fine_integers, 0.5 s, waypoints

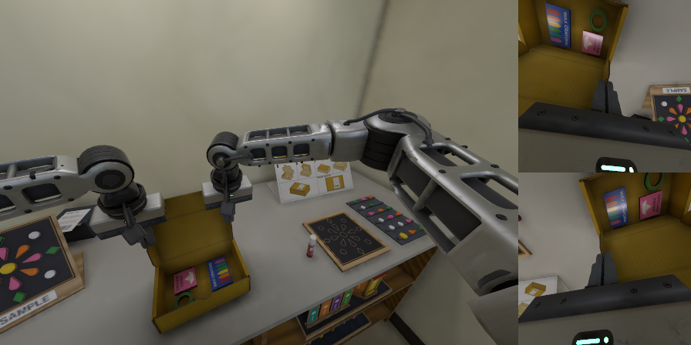R 493 -68 957, 19 1 -98, -5 100 0, 2. L 475 123 956, 19 2 -98, -12 99 0, 2. Base. Camera 127 -30 1284, 84 -29 -47, -32 -95 0
49254,-6807,95748,-792,29496,120,198,47452,12323,95647,-1816,29480,152,197,0,0,0

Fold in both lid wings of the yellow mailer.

45457,-7092,93748,-659,25945,594,6,43655,12038,93647,-1578,25951,332,0,-2,3,6
